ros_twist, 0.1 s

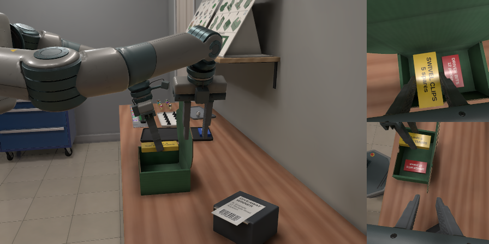R 713 27 1016, -11 31 -94, 95 32 0, 40. L 559 224 906, 26 9 -96, 32 -95 0, 55. Base. Camera 832 -852 1298, -16 95 -27, 99 17 -1

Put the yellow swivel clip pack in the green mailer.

right_twist: {linear: {x: 0.000, y: 0.000, z: 0.000}, angular: {x: 0.00, y: 0.00, z: 0.00}}
right_gripper: {position: 0.040}
left_twist: {linear: {x: 0.014, y: -0.006, z: -0.173}, angular: {x: -0.03, y: -0.07, z: 0.00}}
left_gripper: {position: 0.053}
cmd_vel: {linear: {x: 0.000, y: 0.000}, angular: {z: 0.00}}
